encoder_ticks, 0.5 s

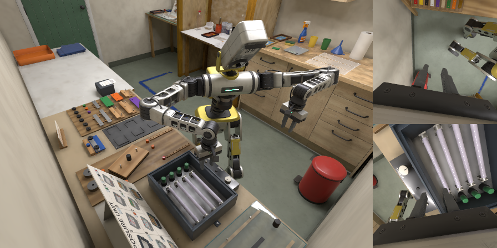R joints 98 49 -96 106 -85 88 40, 434 -204 130, 1 0 -100, 28 -96 0, 39. L joints 121 64 -104 129 -71 92 -5, 323 231 203, 0 -1 -100, -93 -37 0, 32. Torso joints 385. Base. Camera 1036 -409 888, -76 14 -64, 17 99 1
3161,2608,957,3259,1076,3052,2508,39,3429,2778,863,3515,1245,3100,1993,32,385,0,0,2048

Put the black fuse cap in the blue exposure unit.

3189,2854,959,3328,1076,3100,2089,39,3429,2777,864,3515,1246,3101,1994,32,384,0,0,2048
